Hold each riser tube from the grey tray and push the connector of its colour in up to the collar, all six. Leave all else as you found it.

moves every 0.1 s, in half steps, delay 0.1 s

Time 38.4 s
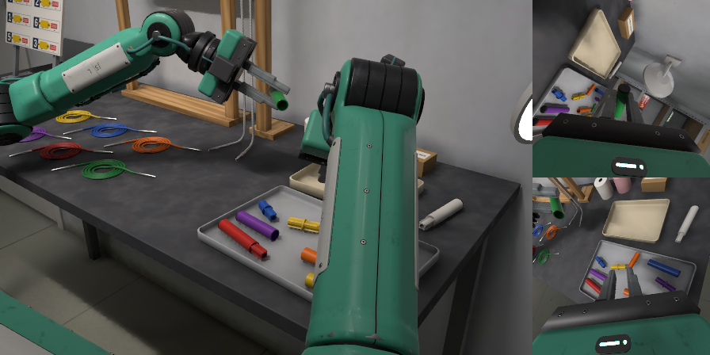C527 R525585404497575566595522480020e506583289 L509571453586546477548413507018e377583477

R529542423489516484500
R524536434490512486500e478414425
R519530444490510486500e484370440
R516532454490510488500e485348456
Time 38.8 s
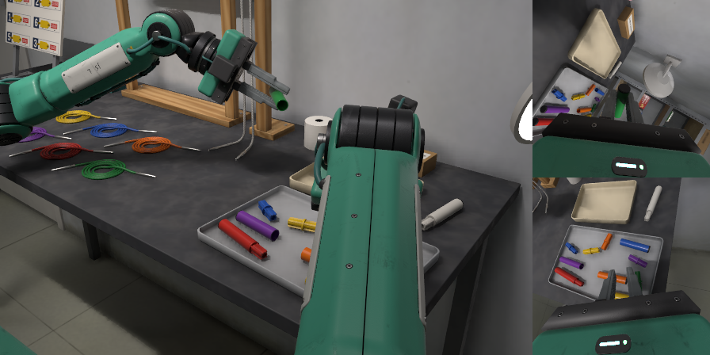C527 R531594389512579560594509468020e500567269 L509571453586546477548413507018e377583477

R513540461492510488500 L496496499e505502494
R508538471493510492500
R502524485496506495500
R500502494
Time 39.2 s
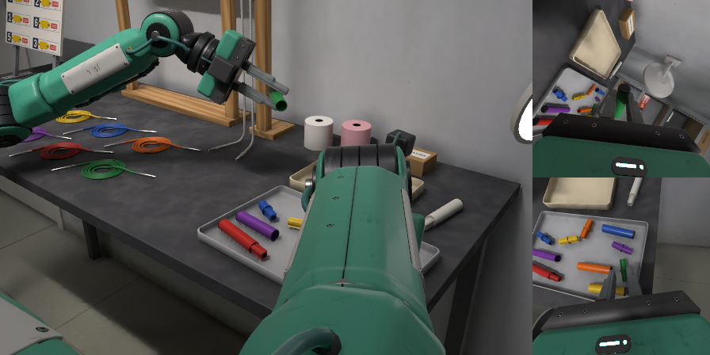C527 R534602381522581554592500462020e498542263 L509571453586546477548413507018e377584477

R497498497500500500500
hold
hold
R499510498
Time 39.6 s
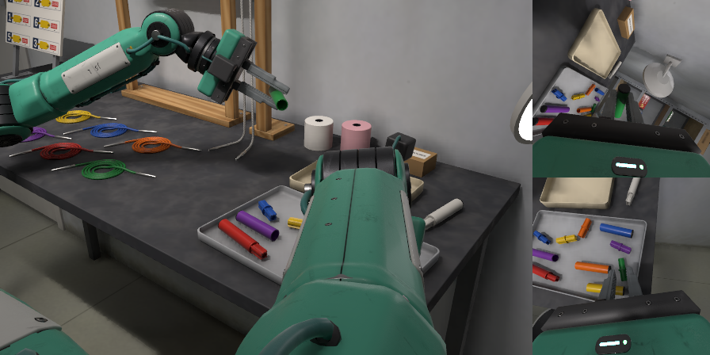C527 R534603381522581554592500461020e498541263 L509570453586546477548413507018e378584477

R499522496
R499530496
R498528499
R498520499
